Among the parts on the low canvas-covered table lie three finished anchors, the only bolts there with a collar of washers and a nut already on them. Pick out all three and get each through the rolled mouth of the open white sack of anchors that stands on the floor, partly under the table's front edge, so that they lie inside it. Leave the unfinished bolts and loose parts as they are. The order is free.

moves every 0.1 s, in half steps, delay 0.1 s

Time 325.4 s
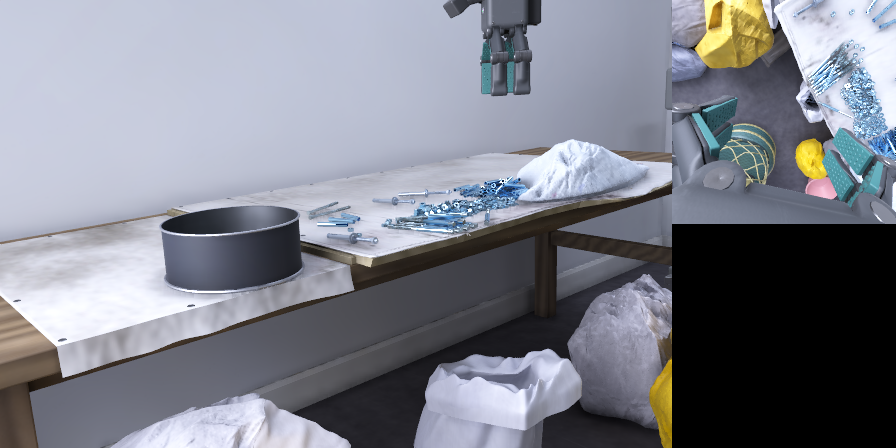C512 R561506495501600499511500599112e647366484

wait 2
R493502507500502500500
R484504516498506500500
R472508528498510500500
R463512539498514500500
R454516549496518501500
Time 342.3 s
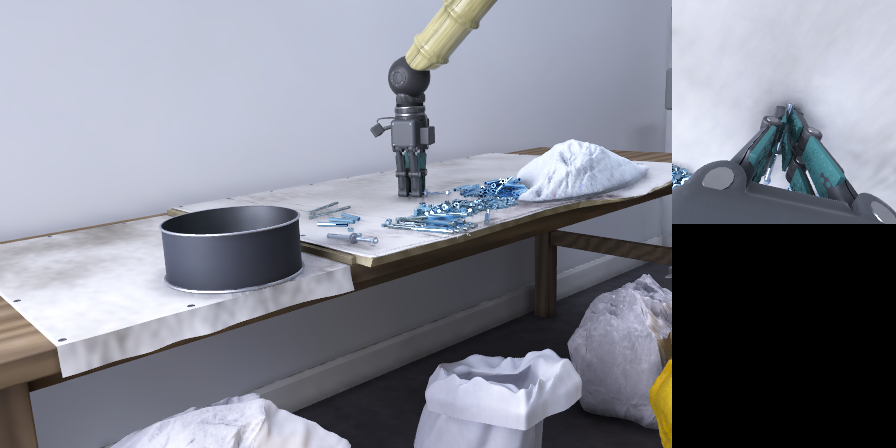C512 R538556600500600499552501585007e612424540

hold
R500494500
R500478500
R500460498
R502440498
R502430498
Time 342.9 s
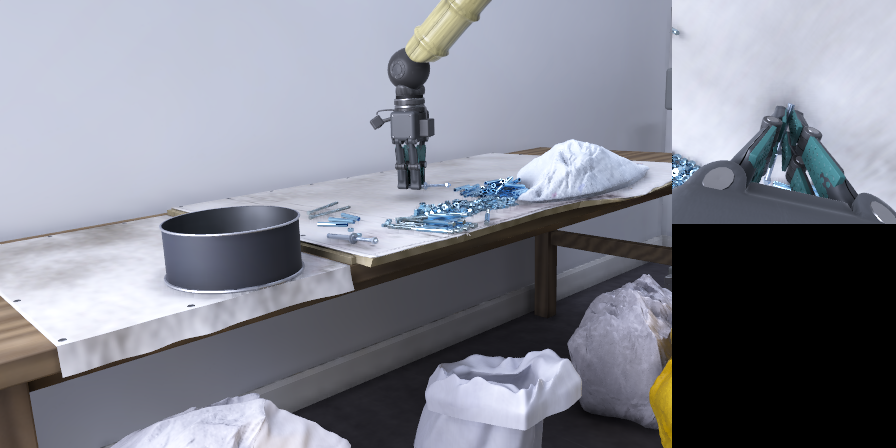C512 R538551600500600499552501585007e613421539

R500442500
R500462500
R500484500
hold
hold
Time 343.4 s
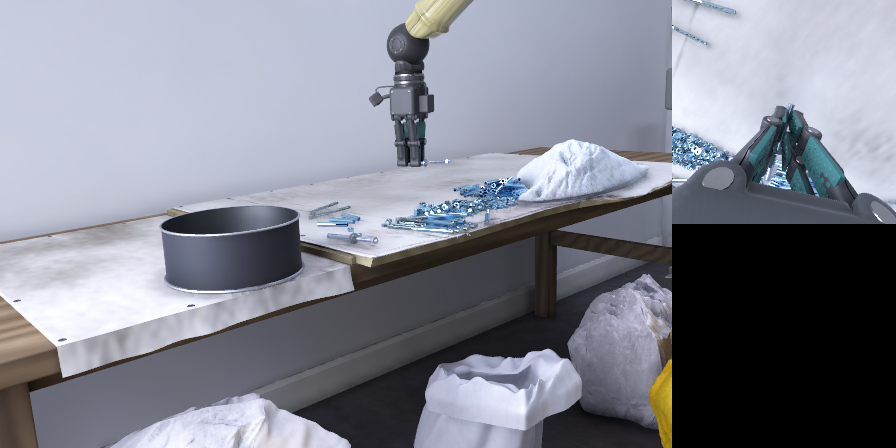C512 R538540600500600499552501585007e616414538

hold
R514496482502500502500
R527496462
R544494439505502503500e513446450
R556496424507502505500
R565496412507502507500
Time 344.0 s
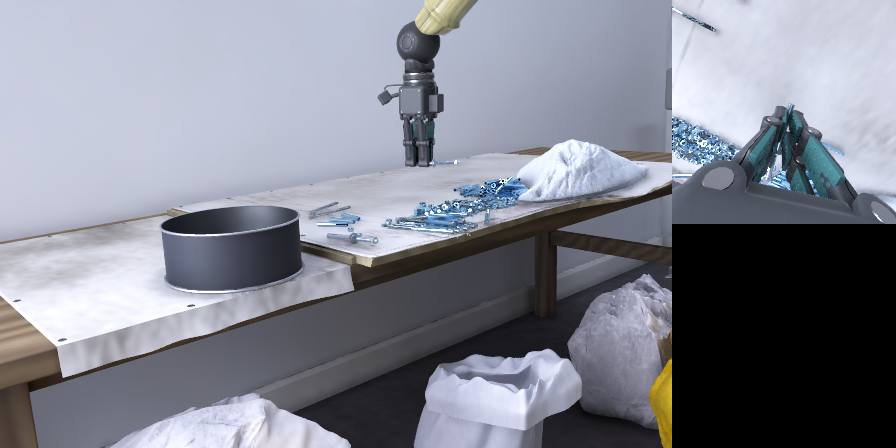C512 R543540593498600501552500585007e618406532

R566494408507502507500
R566494408509504507500
R566496408509504507500
R566496408509502509500
R566496410509502509500
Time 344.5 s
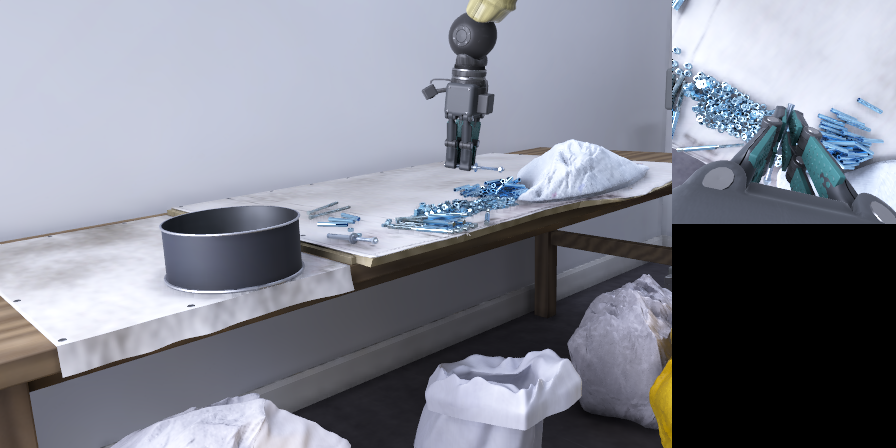C512 R561539568490599510555497584007e625388514

R566496410511504509500
R564498408512502511500
R564496408512502511500
R566498410512502511500
R566504410512502511500
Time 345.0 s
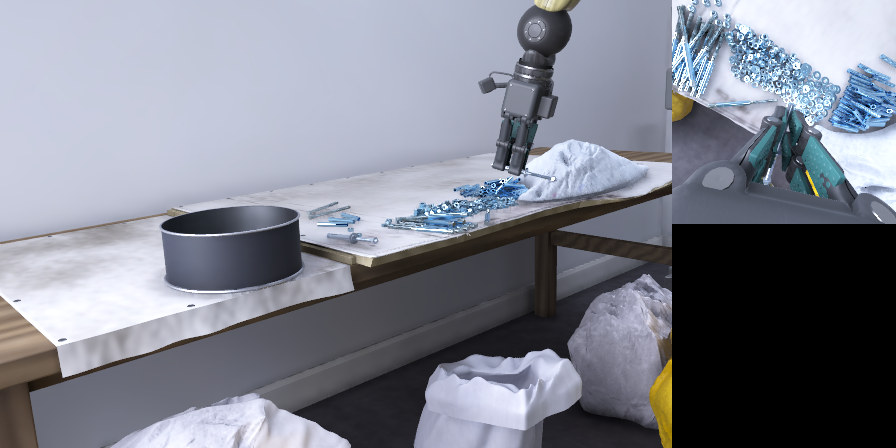C512 R578538544480596521557494582007e634377495

R562514411510502511500
R554538420510504511500
R543564433510504511500
R526590454510502511500
R511606476510500511500e413592510
